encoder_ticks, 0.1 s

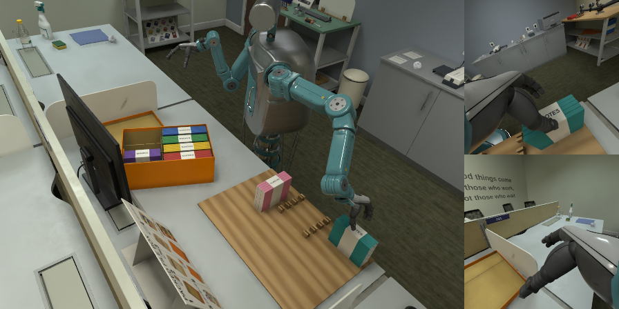R joints 27 7 -1 143 1 -101 61, 495 -222 1062, 56 45 -70, 71 -69 12, 96, tips 15 -12 123, 21 106 124, 4 106 125. L joints 80 125 -113 68 78 -85 162, -143 763 931, -20 32 -93, 87 49 -2, 64, tips 15 -7 125, 21 -86 126, 4 -86 126. Torso joints 295. Base. Camera 469 1448 1862, -14 -75 -65, -99 12 7
2353,2123,2035,3679,2061,896,2741,96,15,-12,123,21,106,124,4,106,125,2962,3475,762,2821,2939,1078,3889,64,15,-7,125,21,-86,126,4,-86,126,295,0,0,2048

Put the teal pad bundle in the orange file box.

2353,2123,2035,3679,2061,896,2741,96,15,-12,123,21,106,124,4,106,125,3002,3449,699,2796,2942,1108,3904,64,15,-7,125,21,-87,126,4,-86,126,295,0,0,2048
